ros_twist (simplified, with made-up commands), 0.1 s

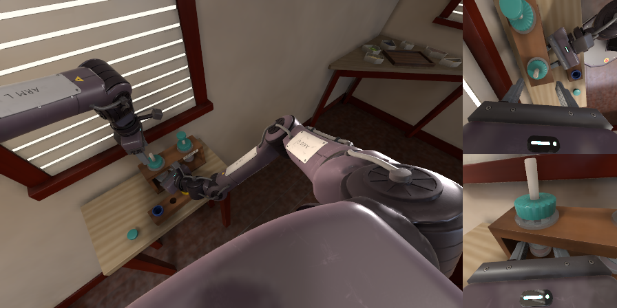R 595 0 71, 85 42 -30, 45 -89 1, 45. L 586 12 222, 6 0 -100, -98 21 -6, 67. Base. Camera 120 -41 707, 50 -32 -80, -53 -85 0

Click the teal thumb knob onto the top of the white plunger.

right_twist: {linear: {x: 0.000, y: 0.000, z: 0.000}, angular: {x: 0.00, y: 0.00, z: 0.00}}
right_gripper: {position: 0.041}
left_twist: {linear: {x: -0.153, y: 0.148, z: -0.035}, angular: {x: -0.16, y: -0.30, z: 1.35}}
left_gripper: {position: 0.055}
cmd_vel: {linear: {x: 0.000, y: 0.000}, angular: {z: 0.00}}
